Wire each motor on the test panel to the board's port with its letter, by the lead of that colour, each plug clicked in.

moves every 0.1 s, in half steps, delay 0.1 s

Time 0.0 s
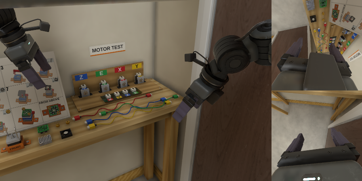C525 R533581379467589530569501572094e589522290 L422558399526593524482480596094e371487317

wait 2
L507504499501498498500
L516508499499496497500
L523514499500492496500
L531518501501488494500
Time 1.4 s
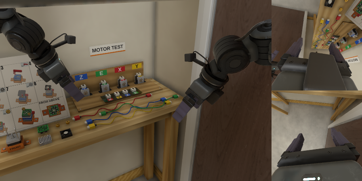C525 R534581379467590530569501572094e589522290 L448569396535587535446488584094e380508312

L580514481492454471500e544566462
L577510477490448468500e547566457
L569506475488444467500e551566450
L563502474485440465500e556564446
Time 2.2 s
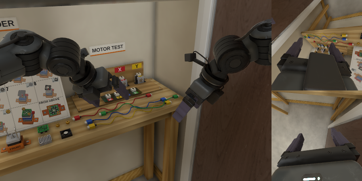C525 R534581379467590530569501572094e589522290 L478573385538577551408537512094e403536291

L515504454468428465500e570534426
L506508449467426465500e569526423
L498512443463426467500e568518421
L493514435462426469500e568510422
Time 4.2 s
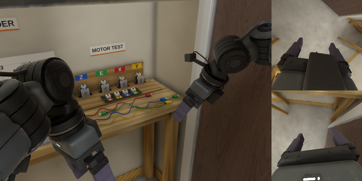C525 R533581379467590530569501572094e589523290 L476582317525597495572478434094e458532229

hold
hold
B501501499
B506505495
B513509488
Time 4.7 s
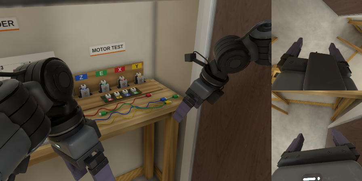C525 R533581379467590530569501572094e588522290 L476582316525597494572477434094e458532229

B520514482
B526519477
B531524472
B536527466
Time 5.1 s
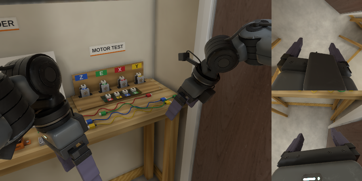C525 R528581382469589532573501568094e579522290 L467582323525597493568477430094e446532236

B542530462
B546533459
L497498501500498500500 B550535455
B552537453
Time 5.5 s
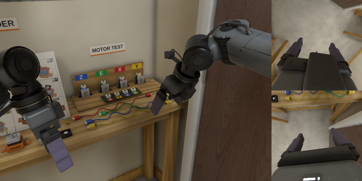C525 R518581388473589536581501559094e559522290 L450582337524597490559477422094e420532252

L501500503500500500500 B554539451
B556540449
L499500502 B557539449
B557539450
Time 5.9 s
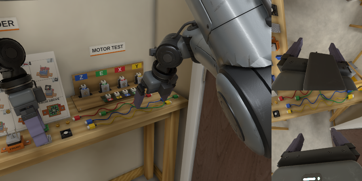C525 R506581397479589539589501545094e532522294 L431582357522597486547477415094e389532277

B555539451
B553538452
B550535455
B547533458
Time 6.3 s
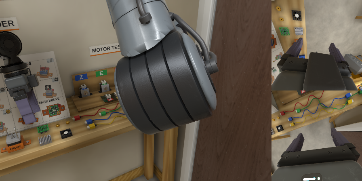C525 R496581409485589542595501531094e506522303 L415582380519597483533477408094e362532308

B542530461
B537527465
B532524471
B527520476
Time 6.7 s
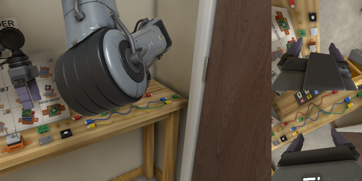C525 R490581418490589544598501520094e486522312 L406582399517597481522477405094e344532335

B521515481
B514510487
B507506493
hold
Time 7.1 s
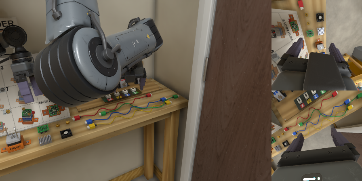C525 R487581423492589544599501515094e477522318 L403581408516597480517477404094e337532349

hold
hold
hold
hold
R500504500 L500504500
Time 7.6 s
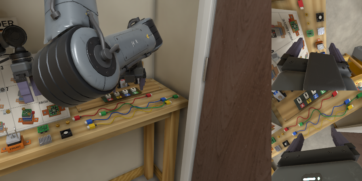C525 R487581422492589544599501515094e476522318 L403582408516597480517477404094e336532350

R500516500e500516500 L500516500e500516500
R500528500e502530501 L500528500e500530500
R500530500e503534499 L500530500e500534500
R500520500e503522499 L500520500e500524500
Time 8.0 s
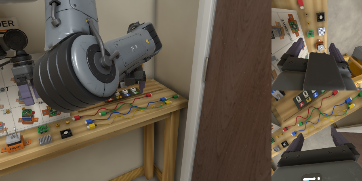C525 R487584423492590544599501515094e476526318 L403585408516597480517477404094e336535350

hold
hold
hold
hold
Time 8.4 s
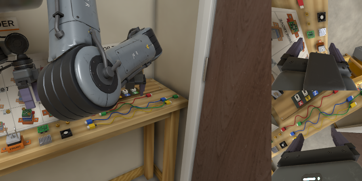C525 R487587423492589544599501515094e476529318 L403588408516597480517477404094e336538350

hold
R498502512495506497460
R495504527490514493460
R492506541487522491460
R490508545483526489500e491556577
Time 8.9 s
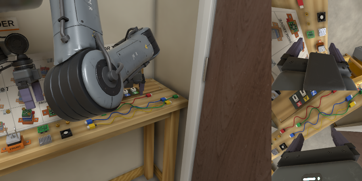C525 R487587425497591541599499510094e477532322 L403588408516597480517477404094e336538350

R492506550484530487460e462564595
R489506555485530485461e446556594
R488506557487530486500e476540585
R488504557489532487500e510528580
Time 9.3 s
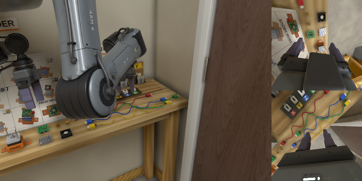C525 R485589436513595529599490489037e471544340 L403588408516597480517477404094e336538350

R492502559491532486500e530522581
R490502562494532486500e531518584
R491500565499534488500e533512585
R492498568505534491500e532506582
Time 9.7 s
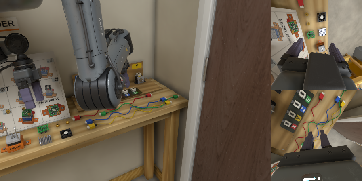C525 R483589448526595519593480469026e475549359 L403588408516597480517477404094e336538350

R493496566512532495500e537500571
R493496562519530499500e542494558
R495494554525524504500e549490539
R497492548529520509500
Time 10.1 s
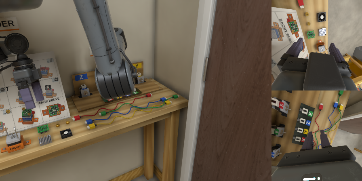C525 R481589464537591517579479443026e483550375 L403588408516597480517477404094e336538350

R499490540529516513500
R499490533530512516500
R498490526532508517500
R503490520527506517500
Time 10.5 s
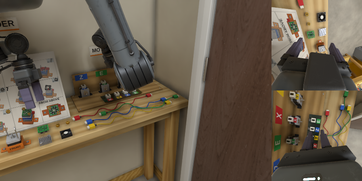C525 R480587473533589530572496431026e497545379 L403588408517597480517477404094e336538350

R502492514521504516500
R497496510514502512500
R500498504508500506500
hold
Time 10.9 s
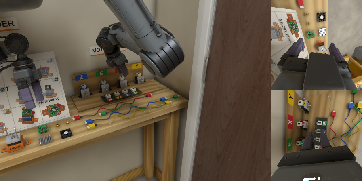C525 R480585477525586545568517429026e514535379 L403588408517597480517477404094e336538350

hold
R500500500
hold
Re511488517
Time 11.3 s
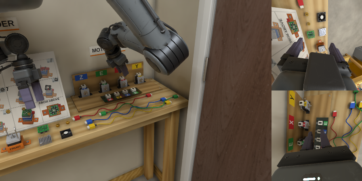C525 R480585477524585547568520429026e516534379 L403588408516597480517477404094e336538350

Re522478532
Re525476538
R500500500e523474539
Re522472541
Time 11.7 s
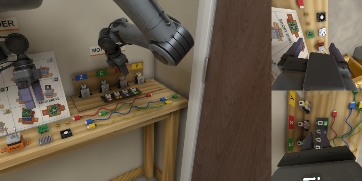C525 R481585477524585547568520429026e520530385 L403588408516597480517477404094e336538350

Re522468543
Re522464543
Re520462544
Re520460544
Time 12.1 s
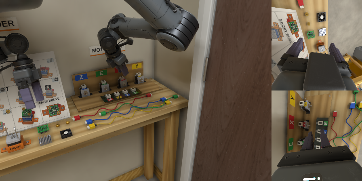C525 R480585477524585547568520429026e526523394 L403588408516597480517477404094e336538350

Re517458545
Re515456544
Re511454544
Re509454543
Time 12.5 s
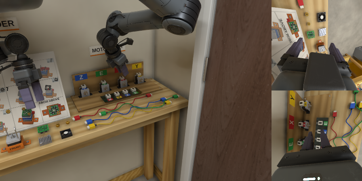C525 R480585477524585547568520429026e530513404 L403588408516597480517477404094e336538350

Re506454544
R498500499e504452545
Re500452543
Re496452543
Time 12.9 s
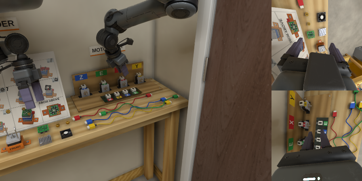C525 R480585477524585547568520429026e532503414 L403588408517597480517477404094e336538350

Re493450544
Re489448546
Re487446547
Re480446546
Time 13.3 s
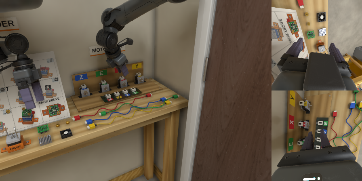C525 R480585477524585547568520429026e530491423 L403588408516597480517477404094e336538350

Re475444548
Re468444549
Re470452541
R500500500
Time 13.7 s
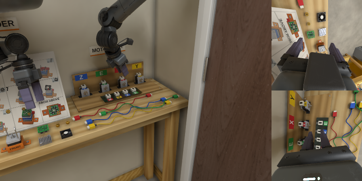C525 R480585477524585547568520429026e525479434 L403588408516597480517477404094e336538350

hold
hold
hold
R520518497502504492500e499528493 L513512514505494496460
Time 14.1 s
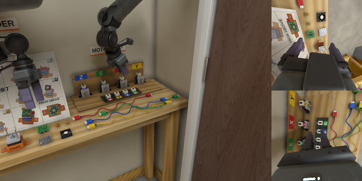C525 R480585477524585547568520429026e523476436 L403588408516597480517477404094e336538350

R541540494504510484500e506558485 L531526527510488494460
R561558491503514477500e497572485 L547534540513482493460
R577564491500518473500e479566496 L559538551517476493500
R580564490496522473500 L569536554518474496500
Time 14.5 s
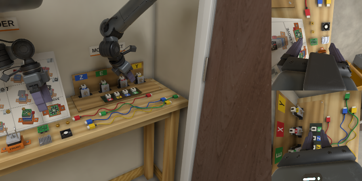C525 R491595476539580546564512424026e523486434 L411594415522597490527484405094e334542356

R570560491491522477500 L567532553518472500500
R546554495494516486500 L565526548515472506500
R520546497497506494500 L556524540512476506460
R505526498 L537528524507486504460
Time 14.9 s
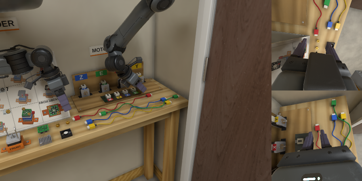C525 R504608474555575536554501416026e517498435 L425601426520598507546497411061e329550387

R501508498500500500500 L514532507504494502472
L502520501
L499506502
hold
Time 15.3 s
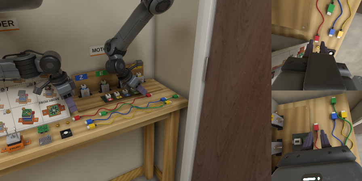C525 R504610474556575536554500416026e515500435 L428606428518598511551500414026e332551397

L501500498
hold
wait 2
R507504504505502491500 L496524495500498500500
R513510509510502485500 L490546493
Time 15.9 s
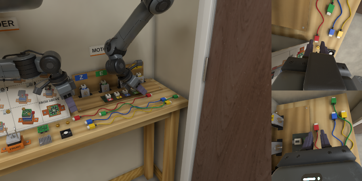C525 R504610474556575536554500416026e515500435 L429606428518598510550500414026e332551396

R515518510513502480500 L488550494500498500500
R520518513516502474500 L492544494
R520518513513500480500 L494534495
R520518513507500490500 L495522497
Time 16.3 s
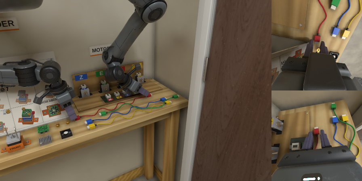C525 R508613476567562541552500415026e508508436 L427616427518598511552500414026e330551397

R520514513503500495500 L500510500
R511510508
R505506503
hold
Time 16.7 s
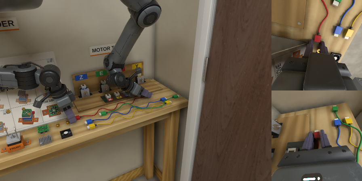C525 R511616479570557543553500415026e504511436 L426618426518598511552500414026e330551397

R504502502500500500474 L500504500500500500474
hold
hold
hold
hold
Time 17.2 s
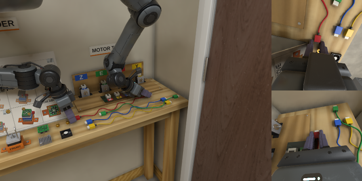C525 R511616479570557543553500415019e504510436 L426618426518598511552500414026e330551397

hold
hold
hold
R503482499495502509500 L501480498
R498464499490502515500e537452506 L503454499499500497500
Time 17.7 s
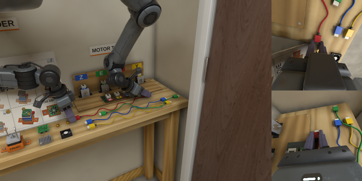C525 R511616479570558543553500415019e504510437 L426618426518598511552500414019e330551397

R482458504484504518500 L514434503503498486500
R461466506479506523500 L521430502504498475500
R452474506475508526500 L528436503505498469500
R453476505475508526500 L532444503507498465500
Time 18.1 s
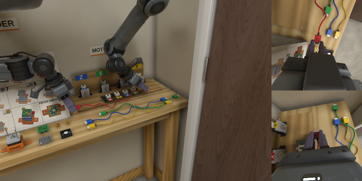C525 R507608480562571534551498414019e511501438 L429605426528595512552496415019e327550394

R452480502477508526500 L531452505508498463500
R450482501479506527500 L530458502508496463500
R454484498481506528500 L530460502508496463500
R456486497481508528500 L531462505507498465500
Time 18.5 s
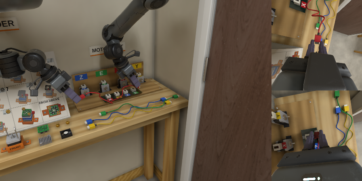C525 R495603480545588515547492412019e513497439 L437593427555582519551485416019e321548389

R456488497480506530500 L529468504505498464500
R456490497482506531500 L526474502506498467500
R458492494483506532500e511490497 L520482501504498475500
R457494491485504533500 L513488500503498481500
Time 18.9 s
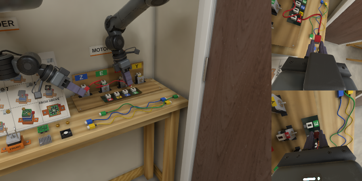C525 R485600479524597500544489411019e515494438 L443586428573565523548476415019e317547386

R459494492486504531500 L507494499503500490500
R462498491486504531500
R462500491487502534500
R464500488487502534500
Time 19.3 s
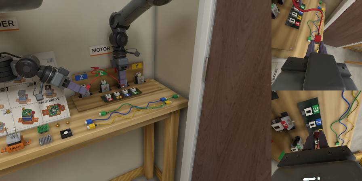C525 R476599478499599489544491411019e517494437 L444585428577560524546474415019e316547385

R464500488489502535500
R464502488489500535500
R466504487490498533500
R466504487490498533500
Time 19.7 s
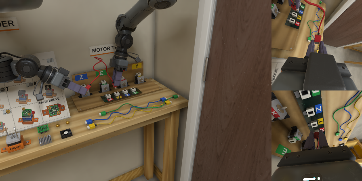C525 R468600475473594480546494411019e519497434 L444585428576560524546474415019e316547386

R470506484490498533500
R472508485491498529500
R480518492494500520500
R488528496496500512500
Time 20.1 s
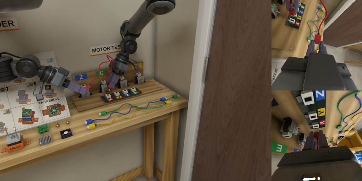C525 R461601472453584474548499412019e518501433 L444585428576560524547474415019e316547386

R496520498
hold
hold
hold
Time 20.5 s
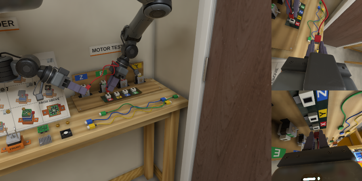C525 R461605471450582473548500412019e515504433 L444585428576560524546474415019e316547386

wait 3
R498506499
R498514499
R499516497
R500512500
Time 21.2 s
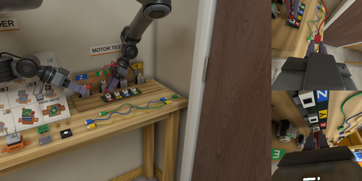C525 R460606471450582473548500412019e514504433 L444585428576560524547474415019e316547386

R500512500
R501514498
R500518496 L500500500
R501524494
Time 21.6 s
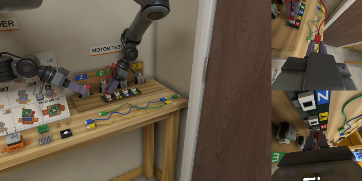C525 R460608471450582472548500412019e513505434 L444585428576560524546474415019e316547386

R501522494
L498500499
hold
hold
